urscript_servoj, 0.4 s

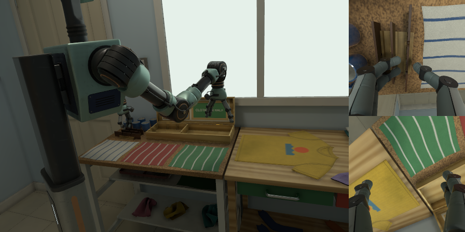R joints 44 -14 71 -11 -116 -85, 607 -129 205, 0 0 -100, 0 100 0, 126, tips 0 -75 146, 12 74 147, -12 74 147. L joints -6 54 99 54 -89 29, 398 483 83, 0 0 -100, -93 -38 0, 22, tips 0 20 146, 12 -19 146, -12 -19 146. Torso joints 784. Base. Camera -257 -913 599, 57 76 -30, 77 -62 -10
servoj([0.7735, -0.2389, 1.2359, -0.1889, -2.0160, -1.4846]) # right
rq_move(0) # right
set_thumb([0.000, -0.075, 0.146]) # right
set_index([0.012, 0.074, 0.147]) # right
set_middle([-0.012, 0.074, 0.147]) # right
servoj([-0.1078, 0.9430, 1.7235, 0.9364, -1.5510, 0.5106]) # left
rq_move(210) # left
set_thumb([0.000, 0.020, 0.146]) # left
set_index([0.012, -0.019, 0.146]) # left
set_middle([-0.012, -0.019, 0.146]) # left
set_torso([0.784])
set_base([0.000, 0.000, 0.0000])

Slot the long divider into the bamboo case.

servoj([-0.1077, 0.9328, 1.7176, 0.9266, -1.5496, 0.5069]) # left
rq_move(238) # left
set_thumb([0.000, 0.009, 0.142]) # left
set_index([0.012, -0.011, 0.144]) # left
set_middle([-0.012, -0.011, 0.144]) # left
set_base([0.000, 0.000, 0.0003])
